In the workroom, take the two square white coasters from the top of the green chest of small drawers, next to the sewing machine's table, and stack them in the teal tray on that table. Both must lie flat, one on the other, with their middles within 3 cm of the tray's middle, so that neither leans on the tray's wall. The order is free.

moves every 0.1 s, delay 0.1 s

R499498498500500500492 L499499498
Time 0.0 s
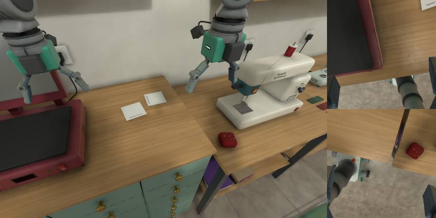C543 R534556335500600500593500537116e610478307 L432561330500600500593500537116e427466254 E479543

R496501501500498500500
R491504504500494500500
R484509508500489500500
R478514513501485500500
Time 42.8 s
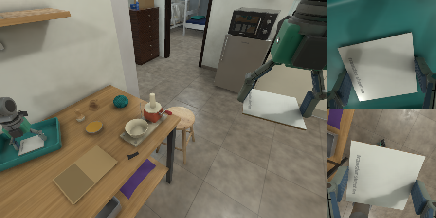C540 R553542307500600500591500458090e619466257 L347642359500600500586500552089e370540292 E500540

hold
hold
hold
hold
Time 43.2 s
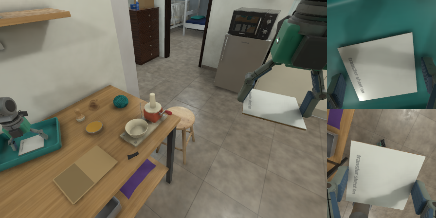C540 R553542307500600500591500458090e619466257 L347642359500600500586500552104e370540292 E500540

hold
hold
hold
L503497499
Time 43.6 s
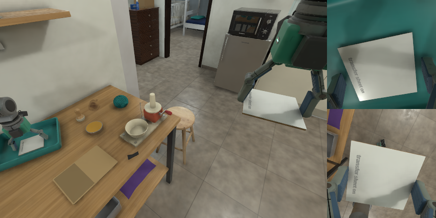C540 R553542307500600500591500458090e619466257 L347642359500600500586500552104e370540292 E500540

hold
hold
hold
R509503502 L501487498
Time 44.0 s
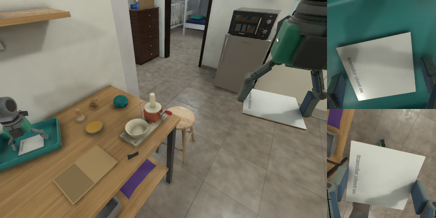C540 R553542307500600500591500458090e619466257 L347642359500600500586500552104e370540292 E500540

R519508506 L504477497
R529513510 L518470490e492469491
R534515512 L533470482e491461487
R537516513 L540468479e495458487
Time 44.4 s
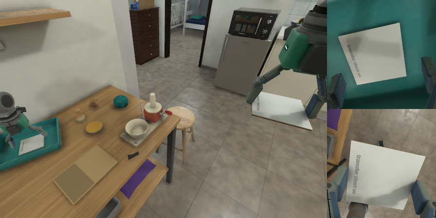C540 R565548312499600500591500458090e626471257 L356631354500600500586500552104e367527288 E500540

R537517514 L541467478500500500512e499459488
R537517515 L540465478e502461489
R536517515 L539464479e505463489
R536517514 L538462480e507465489
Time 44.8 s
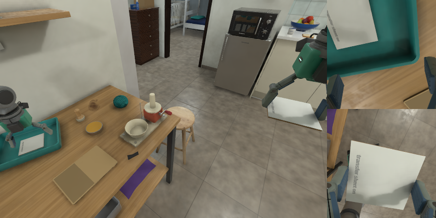C540 R578555318499600500591501458090e634478257 L371618347500600501586499552116e367508281 E500540

R536517514 L537461480e508466488
R536517514 L536460481e509467488
R536517514 L535460481e510469487
R536517514 L535459481e512470487
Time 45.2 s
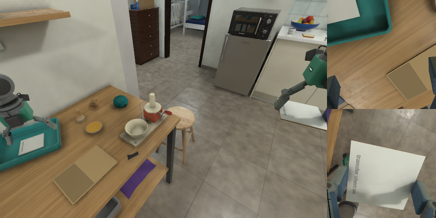C540 R595564325499600500591500458090e641486257 L388600338500600501586499552116e370493275 E500540

R537517514 L535459481e512472486
R536516514 L535459482e513473486
R534516514 L535460481e514475486
R528513512 L535460481e514476485
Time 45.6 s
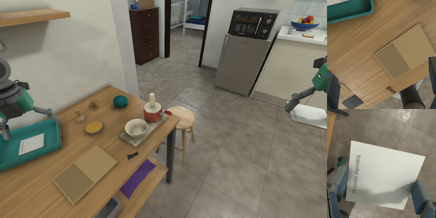C540 R608571331499600500591500458090e645493258 L400585331500600501586500552116e375480267 E500540

R521509508 L535460482e514478485
R511503503 L535459482e514479485
R503500500 L534459481e514480485
R499498499 L534460481e515482485
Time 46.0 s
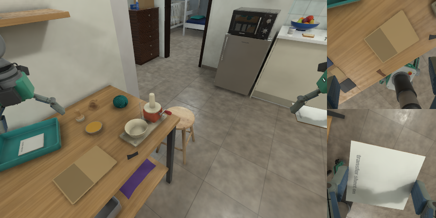C540 R614574334500600500591500458090e646495258 L417567323500600501586500552116e381470259 E500540

L534460482e516483485
L534461482e516485486
L532462483e514487488
L526469486
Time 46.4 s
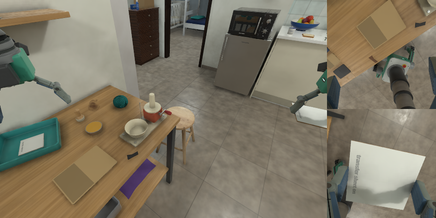C540 R614574334500600500591500458090e646495259 L430552316500600501586500552116e387463251 E500540

L518478490
L509488494
hold
hold
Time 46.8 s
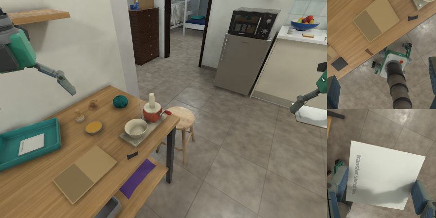C540 R614574334500600500591500458090e646495259 L435547314500600500586500552116e389460249 E500540

hold
hold
hold
L498499499
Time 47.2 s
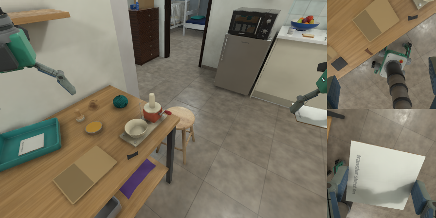C540 R614574334500600500591500458090e646495259 L435547314500600500586500552116e389460249 E500540

L497500500
hold
L498499499
hold
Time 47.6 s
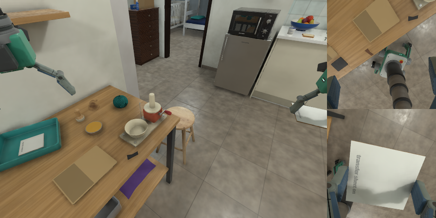C540 R614574334500600500591500458090e646495259 L434547314500600500586500552116e389461249 E500540

hold
B500499502
B499499512
B498498528
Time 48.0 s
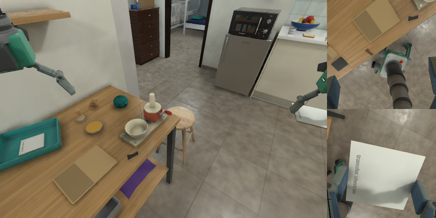C540 R614574334500600500591500458090e646495258 L434547314500600500586500552116e389461249 E500540

B498497543
B498495555
B497495564
B496494570
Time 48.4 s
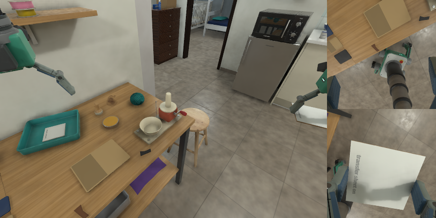C540 R614574334500600500591500458090e646495259 L434547314500600500586500552116e389461249 E500540

B496494570
B497495567
B497496559
B498496547
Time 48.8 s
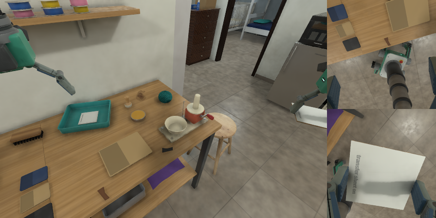C540 R614574334500600500591500458090e646495256 L434547314500600500586500552116e389461251 E500540

B498497533
B499499517
B500500510
B501500518
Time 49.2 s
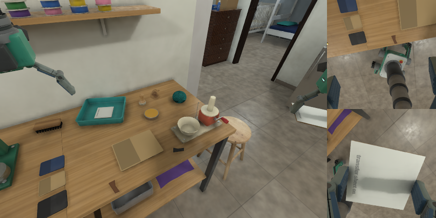C540 R614574334500600500591500458090e646495259 L434547314500600500586500552116e389461249 E500540

B502500533
B503500548
B504500559
B505500566
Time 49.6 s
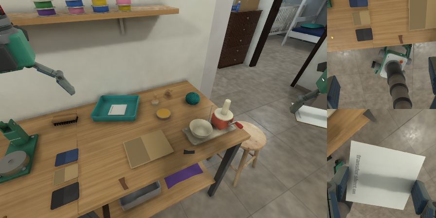C540 R614574334500600500591500458090e646495255 L434547314500600500586500552116e389461251 E500540

B505500570
B504500569
B504500564
B503500555
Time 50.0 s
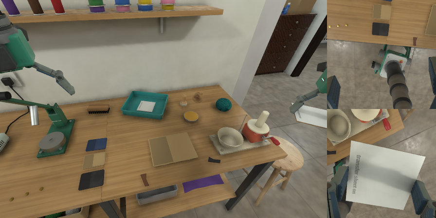C540 R614574334500600500591500458090e647495255 L434547314500600500586500552116e390461251 E500540

B503500543
B502500527
B501500512
B499500511
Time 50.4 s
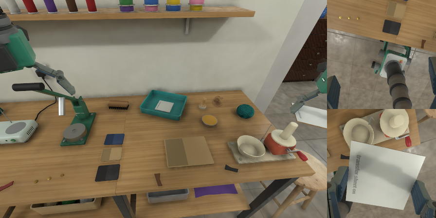C540 R614574334500600500591500458090e646495258 L434547314500600500586500552116e389461248 E500540

B499499523
B499499539
B499499552
B499499562
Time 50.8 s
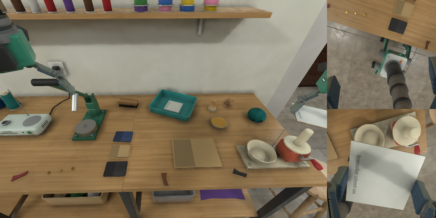C540 R614574334499600500591501458090e645495259 L434547314500600500586500552116e388461249 E500540

B499499569
B499499571
B499499568
B499498561
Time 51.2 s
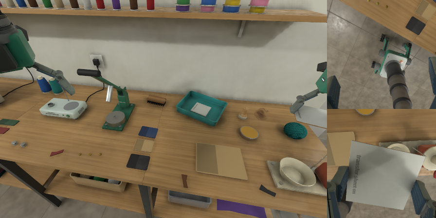C540 R614574334500600500591500458090e646495259 L434547314500600500586500552116e389461249 E500540

B499499551
B499499538
B499500521
B500500510
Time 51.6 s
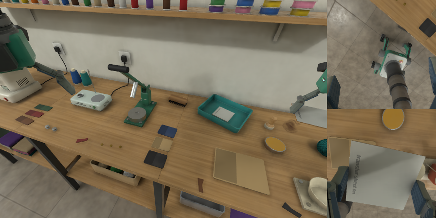C540 R614574334500600500591500458090e646495259 L434547314500600500586500552116e389461249 E500540

B500500514
B499499528
B499499543
B499500555
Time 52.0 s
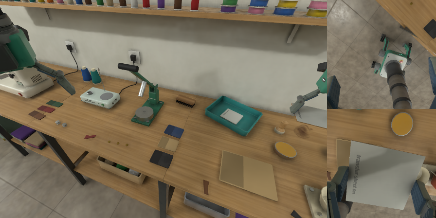C540 R614574334499600500591500458090e646495256 L434547314500600500586500552116e389461251 E500540

B498500564
B498500570
B499499570
B499499567
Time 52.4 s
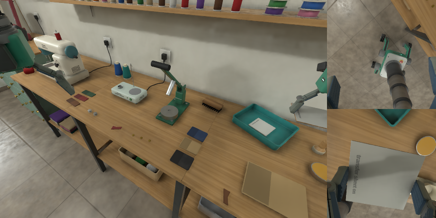C540 R614574334500600500591500458090e647495255 L434547314501600500586500552116e390461251 E500540

B498499559
B498499548
B499500535
B500500519
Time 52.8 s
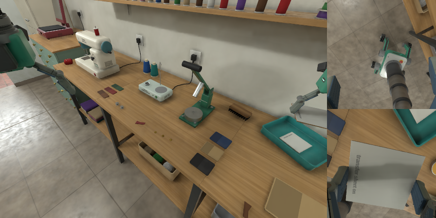C540 R614574334500600500591500458090e646495259 L434547314500600500586500552116e389461249 E500540

hold
hold
hold
hold
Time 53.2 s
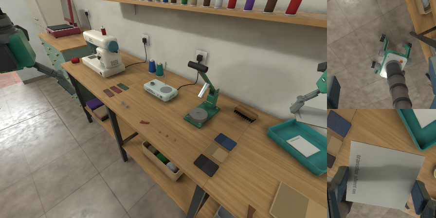C540 R614574334500600500591500458090e646495259 L434547314500600500586500552116e389461249 E500540

hold
hold
R502506500500503500500
R506515502500506500500
